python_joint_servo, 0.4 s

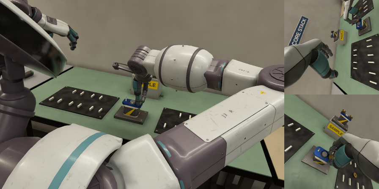R joints 147 43 -104 118 68 -71 75, 728 -74 956, 0 0 -100, 100 9 0, 15, tips 19 41 152, 34 76 154, 9 76 154. L joints 150 74 -85 125 78 -65 0, 685 298 1144, 50 27 -82, -65 75 -15, 68, tips 22 -14 154, 30 -102 155, 6 -102 155. Torso joints 288. Base. Camera -98 -341 1412, 86 27 -44, 34 -94 9
right.servo_j([2.557, 0.753, -1.812, 2.062, 1.186, -1.246, 1.309])
right.gripper.move(0.015)
right.move_thumb(0.019, 0.041, 0.152)
right.move_index(0.034, 0.076, 0.154)
right.move_middle(0.009, 0.076, 0.154)
left.servo_j([2.626, 1.283, -1.492, 2.185, 1.354, -1.134, -0.003])
left.gripper.move(0.068)
left.move_thumb(0.022, -0.014, 0.154)
left.move_index(0.030, -0.102, 0.155)
left.move_middle(0.006, -0.102, 0.155)
torso.move(0.288)
base.move(0.000, 0.000, 0.000)

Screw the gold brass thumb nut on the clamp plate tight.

right.servo_j([2.575, 0.620, -1.823, 2.023, 1.209, -1.576, 1.820])
right.gripper.move(0.001)
right.move_thumb(0.026, 0.067, 0.143)
right.move_index(0.032, 0.064, 0.150)
right.move_middle(0.008, 0.063, 0.148)
left.servo_j([2.628, 1.282, -1.491, 2.186, 1.354, -1.136, -0.002])
left.move_middle(0.006, -0.103, 0.155)
